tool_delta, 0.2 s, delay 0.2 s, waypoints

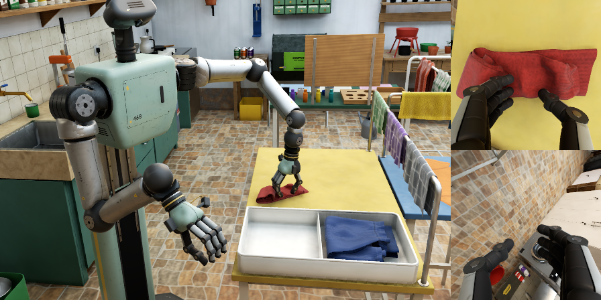R -64 646 902, 54 75 -39, 60 -66 -44, 40, tips 0 -30 145, 23 28 147, 0 28 147, -23 28 147. L 223 844 1609, -11 99 -3, 96 12 24, 41, tips 0 30 145, 23 -29 147, 0 -29 146, -23 -29 146. Base. Camera 869, -1 37 93, 100 4 0

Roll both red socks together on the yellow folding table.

R500500500500500500499t500500500i500500500m500500500r500500500 L502496501499500504540t500527498i500482500m500482500r500482500 B500500500
